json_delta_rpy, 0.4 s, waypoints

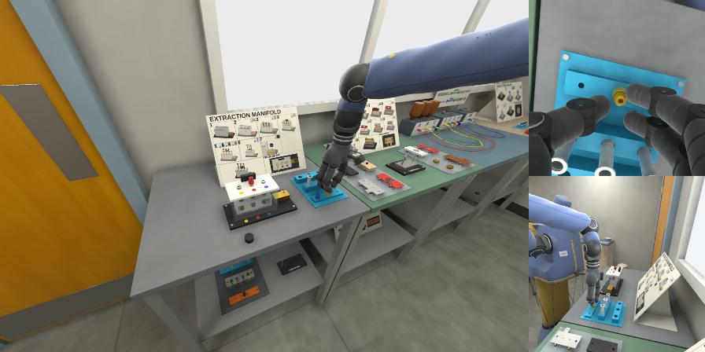R 678 -271 961, 0 0 -100, -51 86 0, 13, tips 0 -18 176, 15 18 177, -15 18 178. Base. Head -1 34. Camera 144 -8 1376, 82 -2 -57, -2 -100 0

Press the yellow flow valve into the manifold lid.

{"arm": {"position": {"x": 0.0, "y": 0.0, "z": -10.0}, "rotation": {"roll": 0.5, "pitch": 0.4, "yaw": 0.5}, "grip": 0.10, "thumb": {"thumb_x": 0.0, "thumb_y": -2.5, "thumb_z": 0.4}, "index": {"index_x": 0.0, "index_y": 0.7, "index_z": 1.1}, "middle": {"middle_x": 0.0, "middle_y": 0.6, "middle_z": 0.9}}, "base": {"forward": 0.0, "left": 0.1, "turn_left": 0.1}, "head": {"pan": 0.1, "tilt": 0.0}}
